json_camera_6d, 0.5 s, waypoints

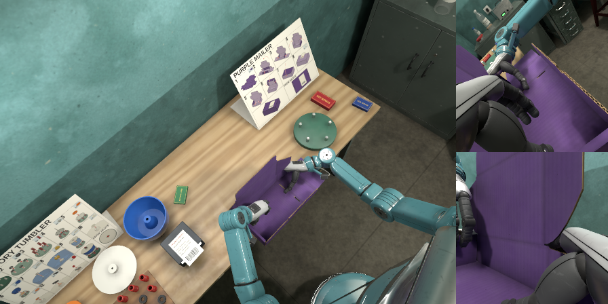R 204 134 1306, -51 80 31, -86 -49 -14, 67, tips 24 9 124, 21 92 126, 4 89 126. L 119 245 1207, 11 46 88, -70 67 -26, 42, tips 15 -19 124, 21 -75 125, 4 -76 125. Base. Camera 2067, -11 -45 -89
{"right": {"position": [0.204, 0.134, 1.306], "rotation": [-0.039, 0.338, -0.940, -0.859, -0.492, -0.142], "gripper": 0.067, "thumb": [0.024, 0.009, 0.124], "index": [0.021, 0.092, 0.126], "middle": [0.004, 0.089, 0.126]}, "left": {"position": [0.119, 0.245, 1.207], "rotation": [0.710, 0.582, -0.396, -0.695, 0.670, -0.260], "gripper": 0.042, "thumb": [0.015, -0.019, 0.124], "index": [0.021, -0.075, 0.125], "middle": [0.004, -0.076, 0.125]}, "base": [0.000, 0.000, 0.000]}

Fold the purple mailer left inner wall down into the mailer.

{"right": {"position": [0.205, 0.138, 1.312], "rotation": [-0.041, 0.340, -0.940, -0.860, -0.491, -0.140], "gripper": 0.072, "thumb": [0.015, 0.005, 0.124], "index": [0.021, 0.092, 0.126], "middle": [0.004, 0.089, 0.126]}, "left": {"position": [0.132, 0.267, 1.262], "rotation": [0.708, 0.576, -0.409, -0.695, 0.670, -0.260], "gripper": 0.045, "thumb": [0.015, -0.017, 0.124], "index": [0.021, -0.077, 0.125], "middle": [0.004, -0.078, 0.125]}, "base": [0.000, 0.000, 0.000]}
